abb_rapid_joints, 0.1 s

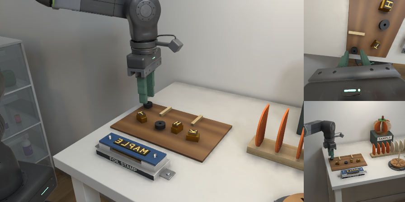R joints -33 21 82 0 77 -140, 475 188 843, 0 0 -100, -12 -99 0, 35. Torso joints 196. Camera 688 -443 1144, -27 86 -43, 96 28 -4
MoveAbsJ [-32.6,21.3,81.6,-0.3,77.0,-140.4], vmax, fine, tool0;
g_MoveTo 34.8;
Set_torso [196.4];

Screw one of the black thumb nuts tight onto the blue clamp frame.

MoveAbsJ [-32.5,22.0,82.6,-0.2,75.5,-142.1], vmax, fine, tool0;
